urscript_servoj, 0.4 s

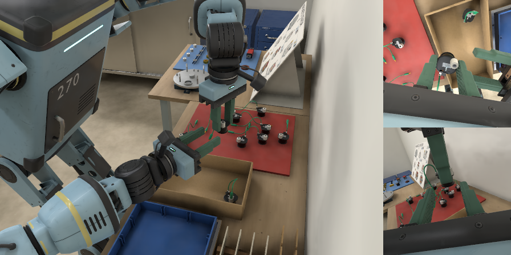R joints 59 52 -63 119 126 0 109, 479 -63 183, 50 86 0, 86 -50 1, 43. L joints 131 5 -110 80 112 -76 40, 505 -19 201, 0 0 -100, -49 -87 0, 32. Torso joints 441. Base. Camera 644 -653 667, -26 76 -60, 95 30 -4
servoj([1.0305, 0.8991, -1.0919, 2.0833, 2.1920, 0.0016, 1.9012]) # right
rq_move(155) # right
servoj([2.2907, 0.0869, -1.9262, 1.4043, 1.9545, -1.3188, 0.6961]) # left
rq_move(180) # left
set_torso([0.441])
set_base([0.000, 0.000, 0.0000])

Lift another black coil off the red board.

servoj([1.0739, 0.8842, -1.1339, 2.0681, 2.1985, 0.0196, 1.9064]) # right
servoj([2.2947, 0.0871, -1.9315, 1.4041, 1.9597, -1.3144, 0.6892]) # left
rq_move(253) # left
